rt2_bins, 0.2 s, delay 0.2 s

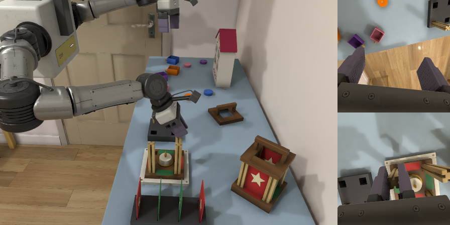R 586 -417 126, 52 0 -86, -1 -100 0, 18. L 530 -1 322, 6 -13 -99, -36 -93 10, 94. Base. Camera 571 -1062 617, -3 83 -55, 100 5 1

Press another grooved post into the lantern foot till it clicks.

0 128 128 129 128 128 128 163 128 128 128 128 128 128 0 128 128 128
